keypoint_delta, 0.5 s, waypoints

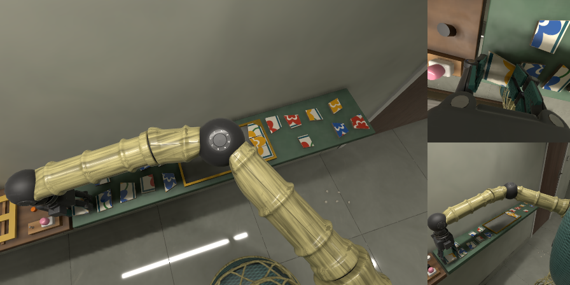R -473 815 152, 1 100 0, 96 -1 28, 56. Base. Camera 856, -3 91 41, 100 4 0

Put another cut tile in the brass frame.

R664479579501500534496501465 B500500500
